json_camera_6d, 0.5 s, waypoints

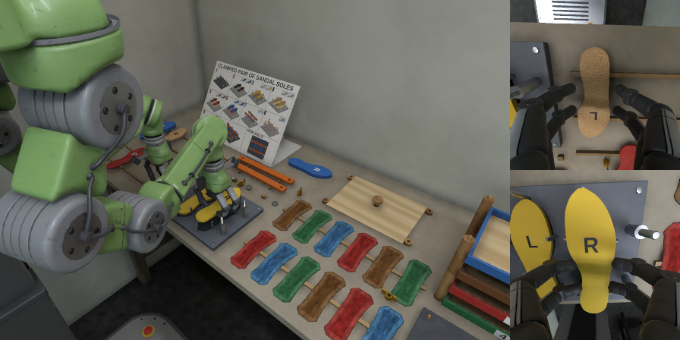R -108 112 973, 2 81 59, 74 39 -55, 43, tips 18 -30 130, 18 29 130, -18 26 131, -18 -26 130. L -300 36 1106, 2 81 59, -75 -38 55, 55, tips 19 35 146, 18 -35 146, -18 -36 146, -18 36 146. Base. Camera 709, -1 -81 -59
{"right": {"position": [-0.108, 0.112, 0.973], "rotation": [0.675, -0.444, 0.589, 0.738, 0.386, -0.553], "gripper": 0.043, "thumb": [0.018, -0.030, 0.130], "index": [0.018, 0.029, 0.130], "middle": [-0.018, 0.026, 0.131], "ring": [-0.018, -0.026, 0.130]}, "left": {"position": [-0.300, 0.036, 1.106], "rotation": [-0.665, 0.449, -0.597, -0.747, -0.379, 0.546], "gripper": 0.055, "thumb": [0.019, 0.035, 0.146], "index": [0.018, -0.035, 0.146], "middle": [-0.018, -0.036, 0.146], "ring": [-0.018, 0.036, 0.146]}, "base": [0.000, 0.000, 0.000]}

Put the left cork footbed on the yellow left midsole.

{"right": {"position": [-0.109, 0.136, 0.990], "rotation": [0.677, -0.445, 0.586, 0.736, 0.388, -0.555], "gripper": 0.027, "thumb": [0.018, -0.027, 0.129], "index": [0.018, 0.023, 0.129], "middle": [-0.018, 0.021, 0.130], "ring": [-0.018, -0.021, 0.128]}, "left": {"position": [-0.299, 0.049, 1.115], "rotation": [-0.665, 0.450, -0.596, -0.746, -0.379, 0.547], "gripper": 0.055, "thumb": [0.019, 0.036, 0.146], "index": [0.018, -0.036, 0.146], "middle": [-0.018, -0.037, 0.146], "ring": [-0.018, 0.037, 0.146]}, "base": [0.000, 0.000, 0.000]}
